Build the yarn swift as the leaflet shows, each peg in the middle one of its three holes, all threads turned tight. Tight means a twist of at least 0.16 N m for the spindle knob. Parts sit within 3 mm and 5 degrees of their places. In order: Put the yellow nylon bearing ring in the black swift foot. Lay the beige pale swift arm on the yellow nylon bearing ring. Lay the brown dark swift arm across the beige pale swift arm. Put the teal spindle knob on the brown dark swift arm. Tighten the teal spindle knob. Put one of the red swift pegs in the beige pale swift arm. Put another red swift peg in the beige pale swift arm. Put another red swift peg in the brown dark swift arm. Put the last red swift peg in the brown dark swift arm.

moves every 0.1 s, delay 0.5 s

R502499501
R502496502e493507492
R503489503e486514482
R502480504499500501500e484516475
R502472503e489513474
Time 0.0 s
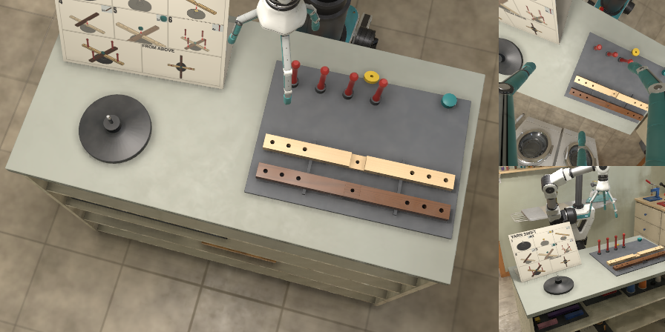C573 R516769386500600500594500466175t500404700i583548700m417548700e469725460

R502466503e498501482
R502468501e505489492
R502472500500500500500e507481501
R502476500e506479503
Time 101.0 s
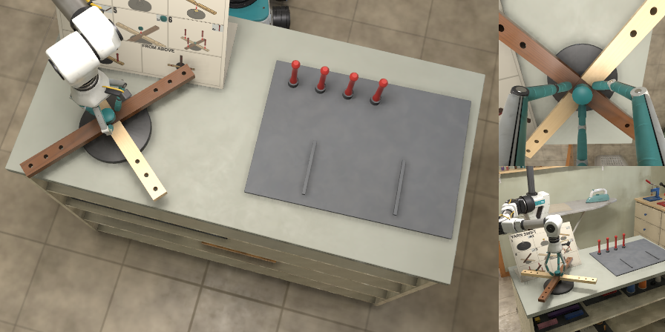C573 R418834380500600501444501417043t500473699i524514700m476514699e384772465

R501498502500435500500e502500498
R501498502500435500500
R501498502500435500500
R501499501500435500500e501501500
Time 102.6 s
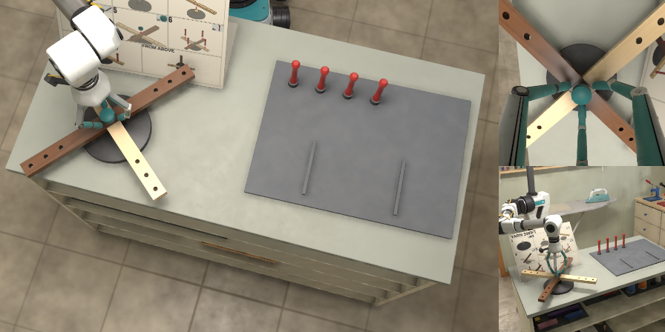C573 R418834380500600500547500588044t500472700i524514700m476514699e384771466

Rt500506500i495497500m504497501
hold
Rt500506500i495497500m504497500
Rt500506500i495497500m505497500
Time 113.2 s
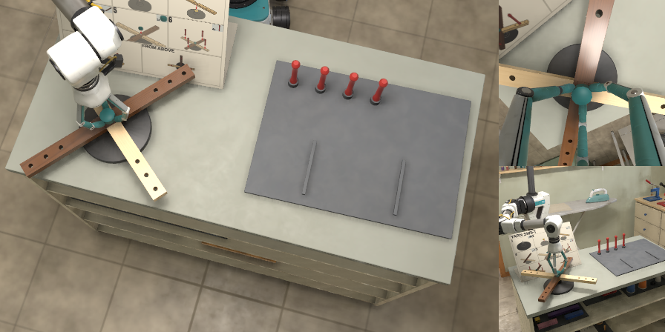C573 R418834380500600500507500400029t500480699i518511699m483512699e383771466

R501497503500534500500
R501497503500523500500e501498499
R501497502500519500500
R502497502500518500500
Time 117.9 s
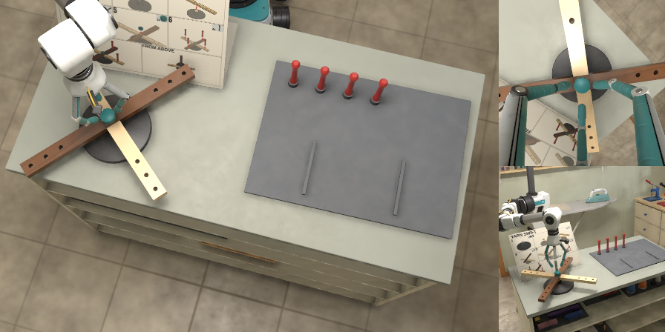C573 R418823380500600500400500508046t500471700i526515700m475515699e385767465

hold
hold
Re511470503
Re514464503
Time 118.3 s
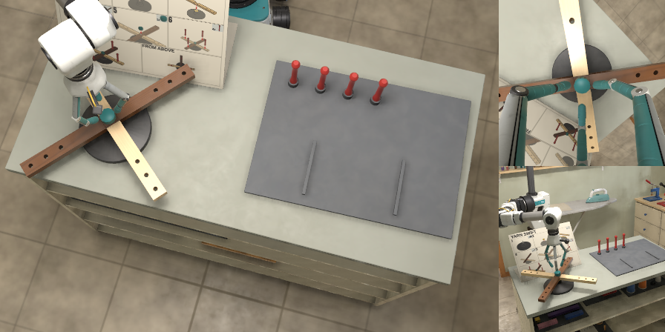C573 R418823381500600500400500508046t500471700i526515700m475515699e385757466

hold
hold
hold
hold
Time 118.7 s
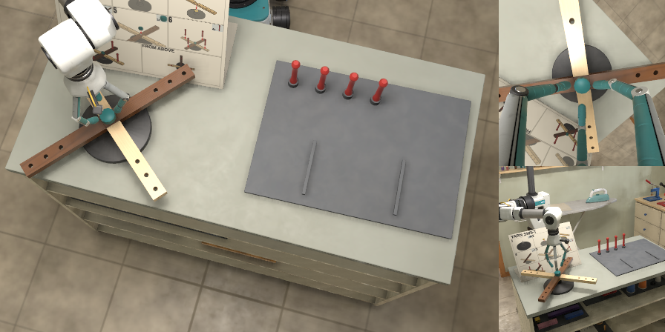C573 R418823381500600500400500508046t500471700i526515700m475515699e386750467

hold
R501488502
R504478503
R519473506499496500500e507488500
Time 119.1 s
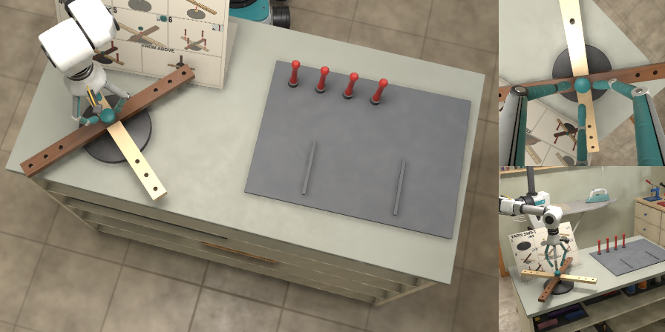C573 R418823380500600500400500508046t500471700i526515700m475515699e389743468

R538477511500492501500e513487498
R553484515500489501500e515489496
R560492517500488500500e516492494
R562496517500488500500e519492493
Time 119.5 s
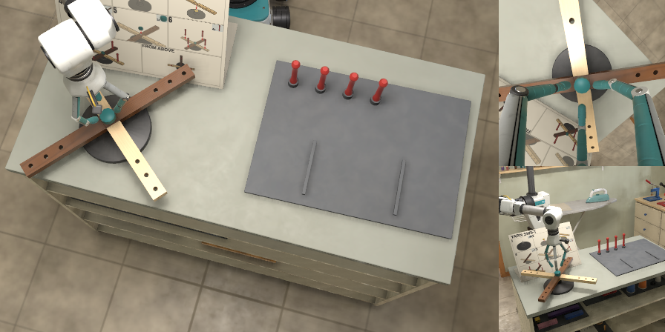C573 R418821381500600500400500508046t500471700i526515700m475515699e389742469

R562498518500488500500
R563499518500488500500
R562499518500488499500
R562499518500488499500e527498488
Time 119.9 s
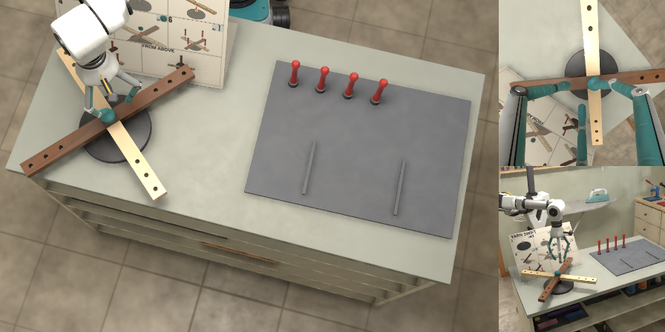C573 R432814384500600500400500498046t500471700i526515700m475515699e393737468

R562499518500488500500e530495490
R563498518500488500500
R563498518500488500500
R562499517500488499500
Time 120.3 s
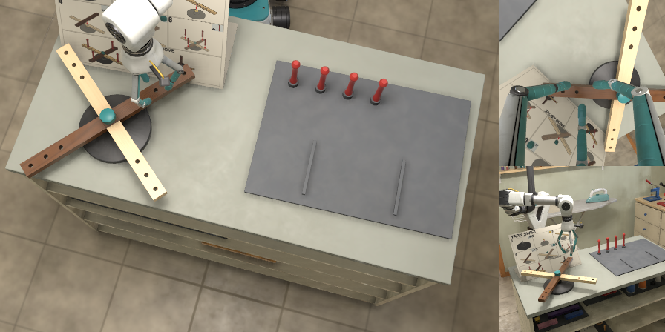C573 R454814390499600499401499483046t500471700i526515700m475515699e401735465

R562499517500488499500e539501489
R562499517500488499500e540501491
R562499518500488500500e543502492
R562500518500488500500e544504493
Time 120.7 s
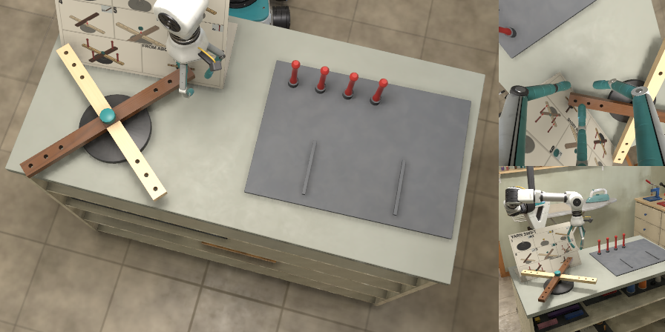C573 R476813397499600499405499468046t500471700i526515700m475515699e413733461

R562502518500488500500e545505495
R559506517500489499500e544508495
R554511516500489499500e540511496
R540516512500492499500
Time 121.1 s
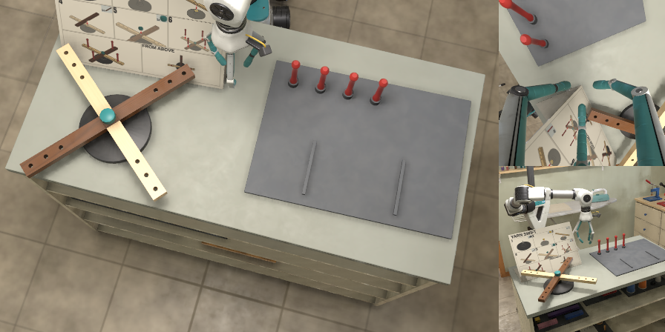C573 R499813403500600500411500454046t500471700i526515700m475515699e428733458

R525519508500494500500
R512513504
hold
hold
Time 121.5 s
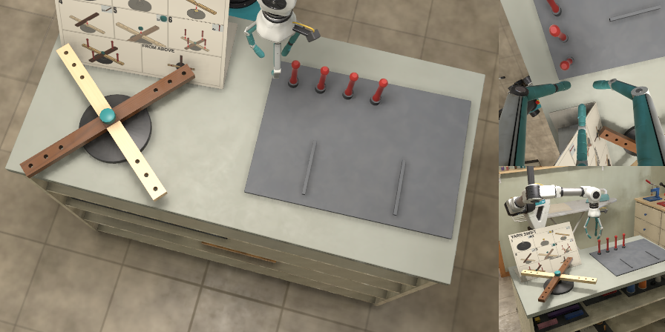C573 R521815409500600500419500442046t500471700i526515700m475515699e444734457

R500499501
hold
hold
hold
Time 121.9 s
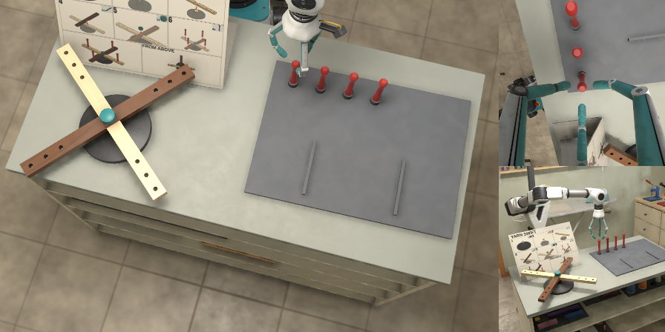C573 R529821411500600500423500436046t500471700i526515700m475515699e450738456

R501500501
hold
hold
hold
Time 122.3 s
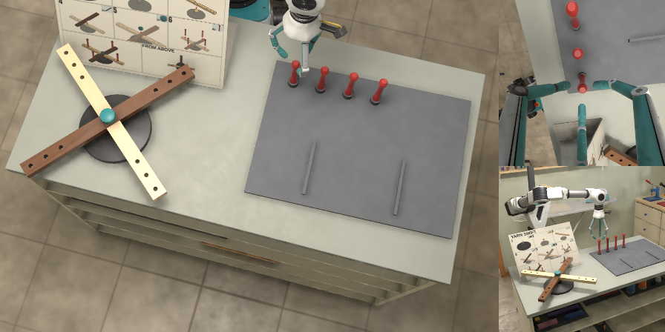C573 R529821411500600500423500436046t500471700i526515700m475515699e449738456

R500508501
R500518501
R500528501
R500532500
R501530501e502515495
R501525501e503512496
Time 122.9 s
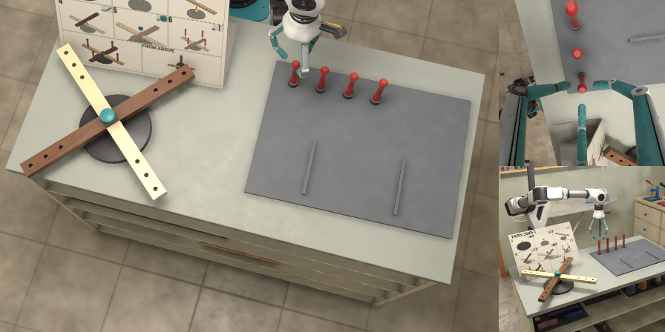C573 R529821411500600500423500436046t500471700i526515700m475515699e449738456

R501515502
hold
hold
hold
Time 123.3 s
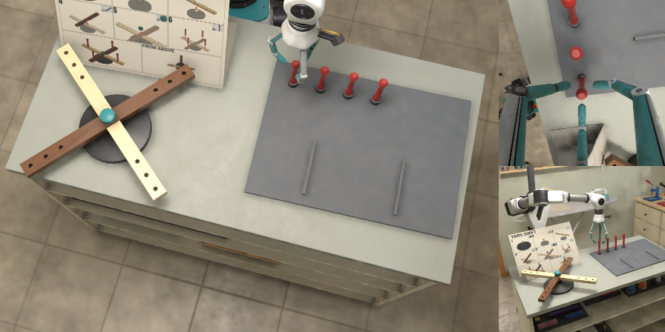C573 R529831411500600500423500436046t500471700i526515700m475515699e449743454

Rt500503500i497498500m502498500
R501499501t500508500i492496500m507496500
Rt500512500i489494500m510494500
Rt500512500i489494500m510494500
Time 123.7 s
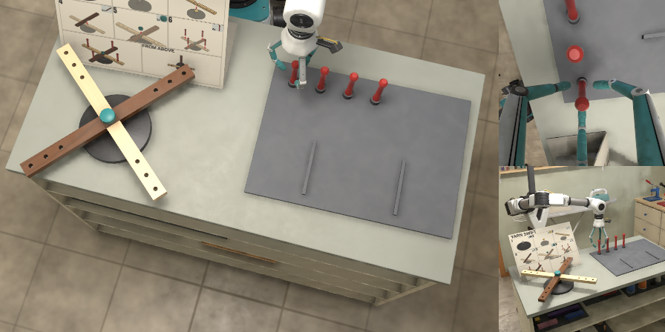C573 R529837411500600500423500436046t500471700i526515700m475515699e449745453

Rt500507500i499499499m506497500
R501499501t500508498i489494496m510494497
Rt500502500i497498500m502499500
Rt500502501m502499501
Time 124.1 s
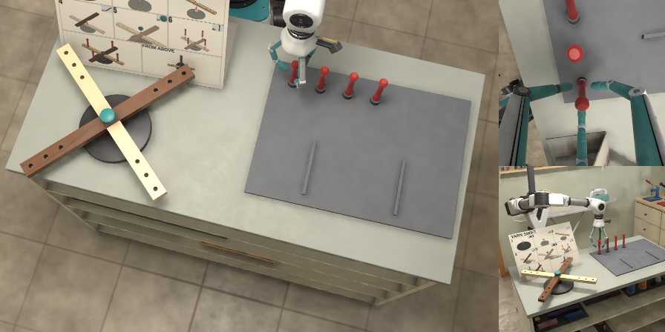C573 R529837411500600500423500436030t500479700i518511700m481511699e449745453

Rt500509497i491495496m511494496
Rt500520491i477487488m525486487
R501498501t500522490i473484486m529484485
R501492501t500518492i475485487m525485487
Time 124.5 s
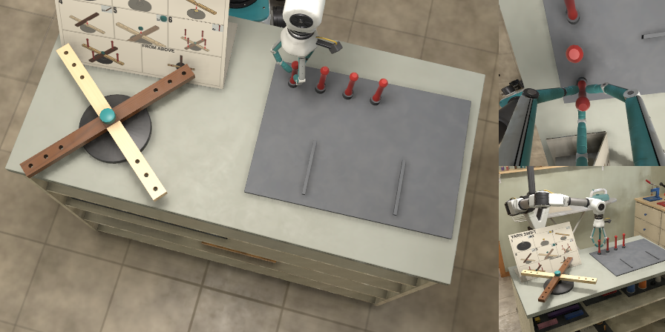C573 R529837411500600500423500436012t500488699i511506699m489506699e449745453

R500483501t500521491i471483484m529482484
R498473501499499500500t500522490i469482483m530482483
R493467501499497500500t500524489i468482482m533482482
R479464502500495500500i467481482m533481481e479483505
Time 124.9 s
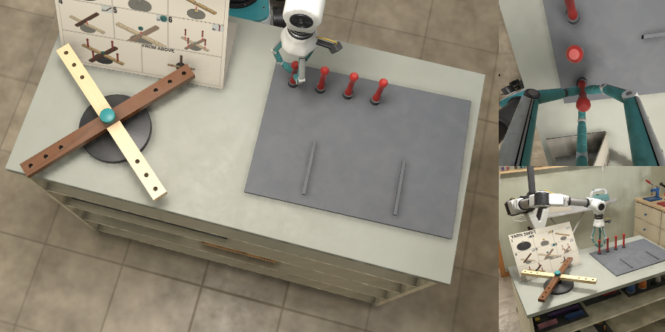C573 R529837411500600500423500436008t500491698i510506698m491505698e449745453

R464465503500494500500t500524489m534481481e465481506
R450471504500494500500e454482507
R443479504500494501500
R440487504500494501500
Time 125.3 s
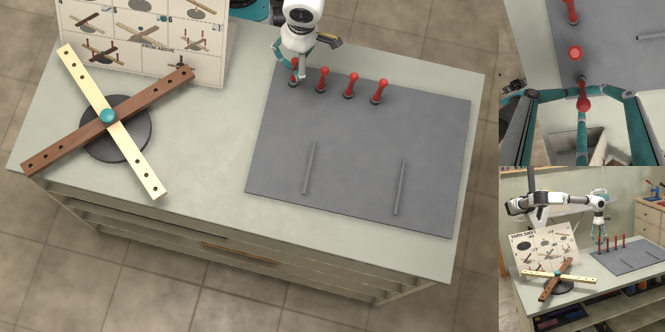C573 R528829411500600499424500435008t500491697i510506698m491505698e448741454

R439492504500493501500
R439493504500493501500e446499513
R439494504500493501500e448500515
R439494504500494501500e450501517
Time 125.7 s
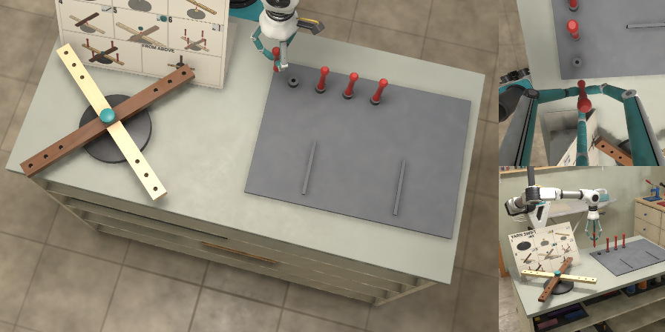C573 R512818411500600499429499430007t500491697i510506698m491505698e432734457

R439494504500494501500e450504519
R439494504500494501500e453506520
R439494504500493501500e452507524
R439494504500493501500e455508525
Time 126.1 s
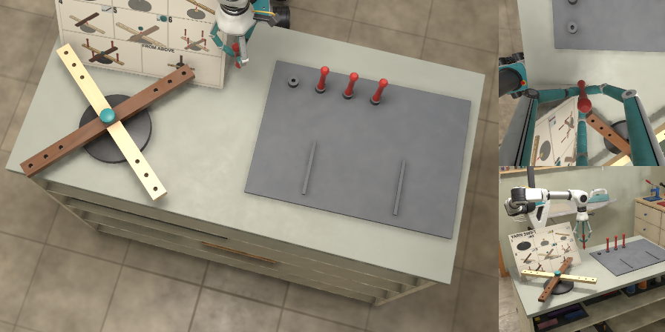C573 R489816412500600498435499424007t500491697i510506698m491505698e411733462

R439493504500493501500e456511526
R439494504500493501500t500523491i466480481e460511526
R439494503500494501500e462512527
R439494504500494501500e464512529
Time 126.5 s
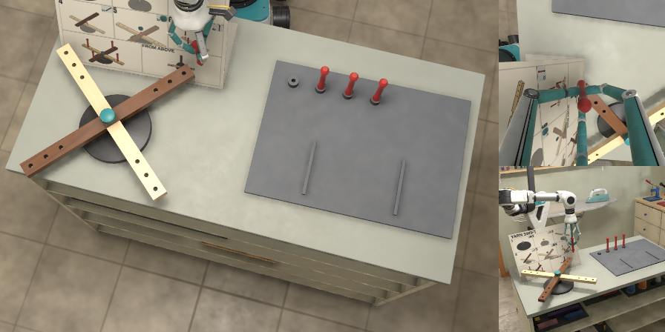C573 R466814413500600498442498419007t500491697i510506698m491505698e393735469

R439493504500494501500
R439493504500493501500
R439493504500493502500
R439495504499493502500e474514528
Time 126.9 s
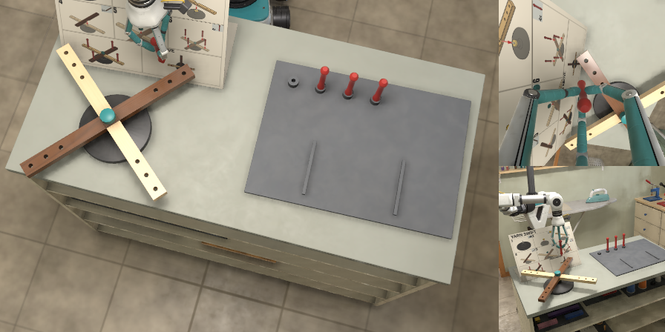C573 R444813414500600497449498414008t500491697i510506698m491505698e377738479

R439498504499494501500e476514528
R442505504500494501500
R448512503500494501500i466481481m535482480
R466519503
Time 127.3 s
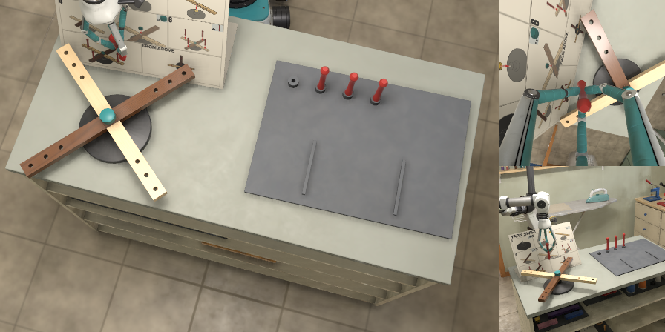C573 R421810415500600497457497410008t500491698i510506698m491505698e365743490

R483521502
R496515501
hold
R502501501
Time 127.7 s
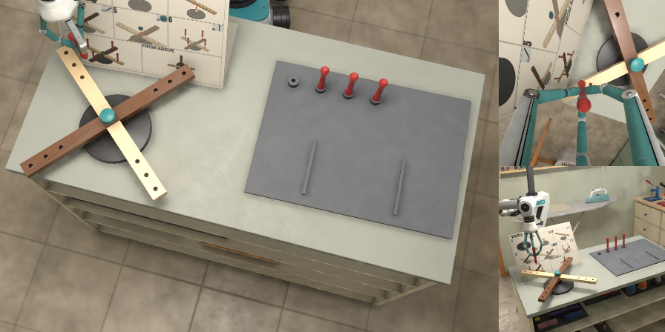C573 R399812415500600497464497407008t500491698i510506698m492505698e357749499

hold
hold
hold
R501499502
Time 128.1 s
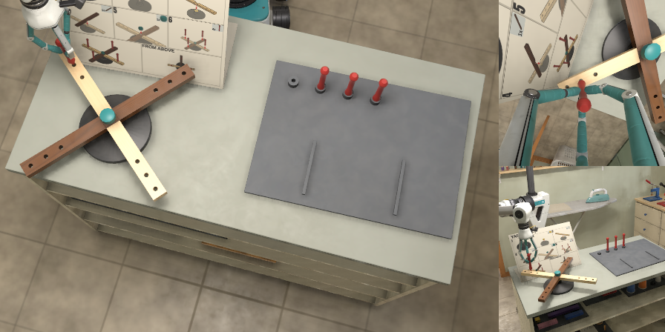C573 R394818415499600497465496406008t500491698i510506698m492505698e355752501

R500501502
R500503502500499499500
R500504501
R501504501
R501504501
R501504501
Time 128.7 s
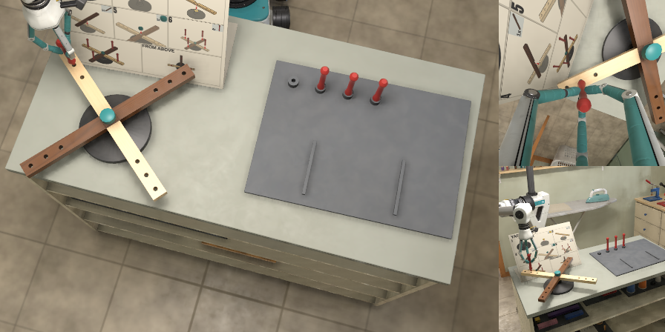C573 R394819416499600496465496406008t500491698i510506698m492505698e355753501

R501504501
R501505501
R501505502
R501505502
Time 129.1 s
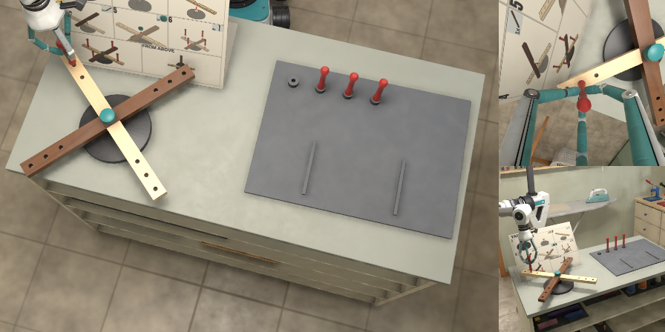C573 R394821416500600497466497406008t500491698i510506698m492505698e355754501

R501504501
R501502501
hold
Rt500522491i465481480m535482480
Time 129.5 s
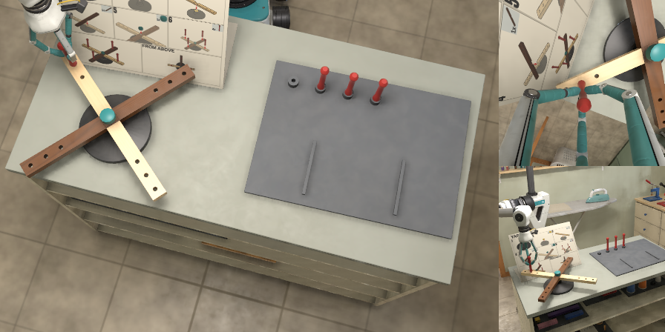C573 R394823416500600497466497406008t500491698i510506698m492505698e355754501

hold
hold
Rt500511496i482490492m519491492
Rt500501500i500500501m500500501
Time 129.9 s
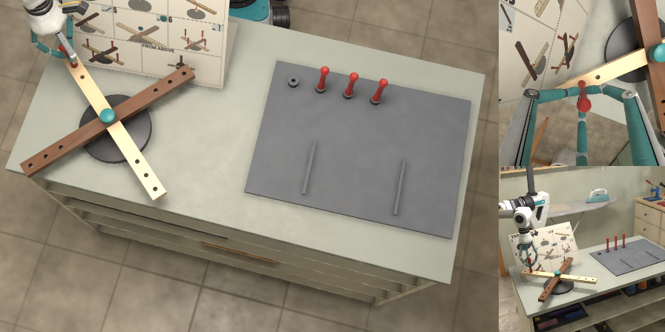C573 R394825416500600497466497406008t500491698i510506698m492505698e355755501

Rt500499500i501500500m499500500
Rt500499500i501501500m499501500
Rt500498499i501501499m499501499
Rt500498499i502501499m498501499
Rt500490501i508504500m492505500
Rt500489502i508505501m490505501
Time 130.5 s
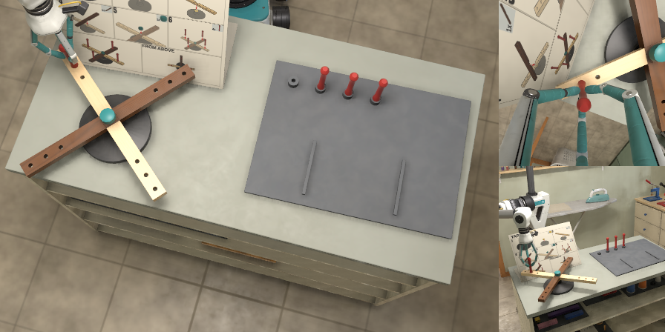C573 R394825416500600496466497406011t500489698i511507699m490506699e355755501

Rt500491501i507504501m492504501
Rt500496501
hold
hold
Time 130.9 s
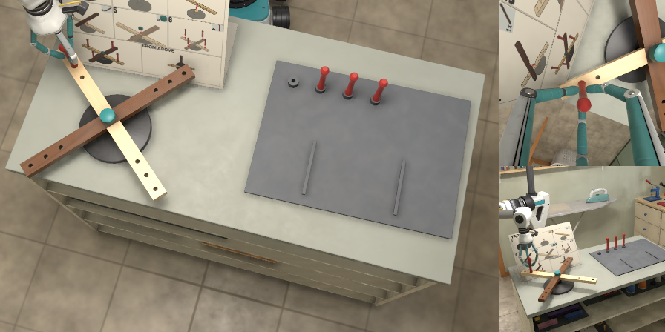C573 R394825416500600496466497406020t500485698i515509698m486508698e355755501

R501493501t500499500
R501484501
R501471501e502490501
R502460501e504485500
R502457502
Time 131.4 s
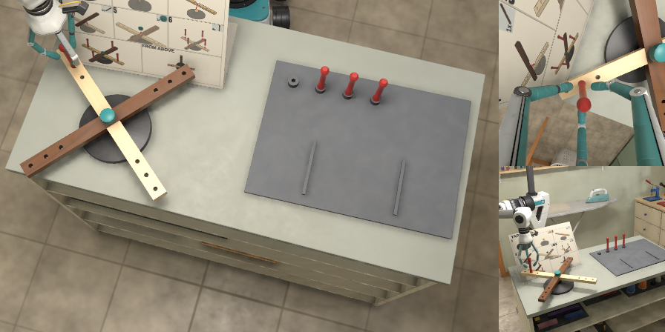C573 R394825416500600497466497406037t500475700i522513699m479512699e355755501

R502462501
R501474501
R501486501
hold
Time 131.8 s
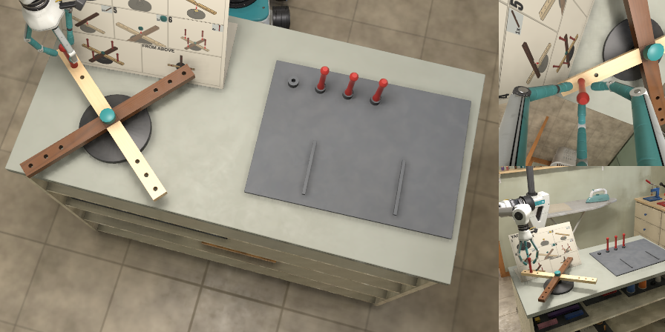C573 R394816416500600496466496406038t500474700i522513699m479512699e355752502

hold
hold
B500500504
B500500514
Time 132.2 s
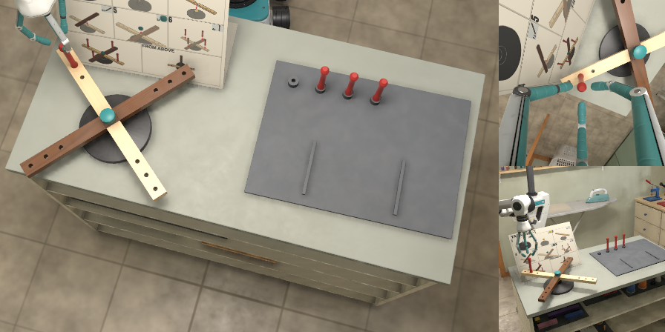C573 R394806416500600496466497406038t500474700i522513699m479512699e357748501

B499500529
B499501544
B499501556
B499501565
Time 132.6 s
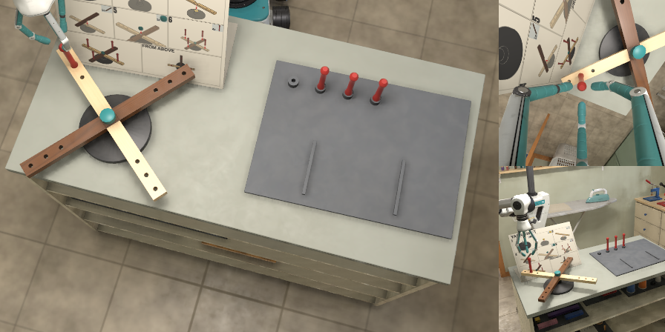C573 R395806415500600496466497406038t500474700i522513699m479512699e357748500

B499501570
B499501570
B499500567
B499500561
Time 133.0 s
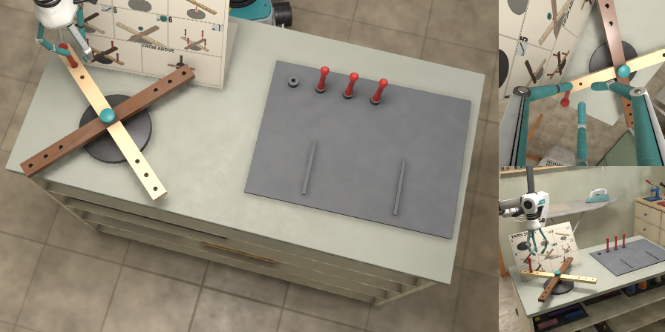C573 R413806405500600497478497402038t500474700i522513699m479512699e365748485

B499500550
B499501537
B499501522
hold
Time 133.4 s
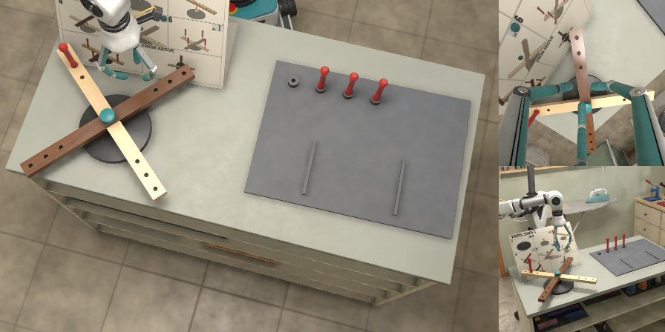C573 R447806394501600497499497400038t500474700i522513699m479512699e384748462

hold
hold
R500499501
hold
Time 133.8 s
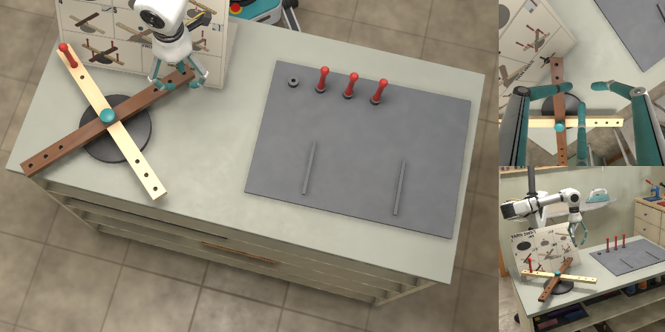C573 R467806390501600497511497401038t500474700i522513699m479512699e396748451

hold
R510499504500497500500
R522501506500494500500
R537502509500491501500
